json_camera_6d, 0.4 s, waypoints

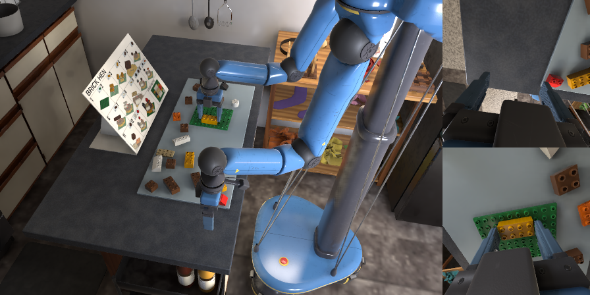R -46 -128 1481, -2 71 70, -98 -17 14, 67. L -27 193 1102, -2 71 71, 19 -69 70, 94. Base. Camera 1910, 2 -71 -71
{"right": {"position": [-0.046, -0.128, 1.481], "rotation": [-0.218, 0.682, -0.698, -0.976, -0.166, 0.143], "gripper": 0.067}, "left": {"position": [-0.027, 0.193, 1.102], "rotation": [-0.982, -0.145, 0.118, 0.186, -0.692, 0.698], "gripper": 0.094}, "base": [0.000, 0.000, 0.000]}

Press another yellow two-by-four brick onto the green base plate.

{"right": {"position": [-0.044, -0.132, 1.466], "rotation": [-0.218, 0.683, -0.697, -0.976, -0.165, 0.144], "gripper": 0.031}, "left": {"position": [-0.027, 0.193, 1.102], "rotation": [-0.982, -0.146, 0.118, 0.186, -0.691, 0.698], "gripper": 0.094}, "base": [0.000, 0.000, 0.000]}
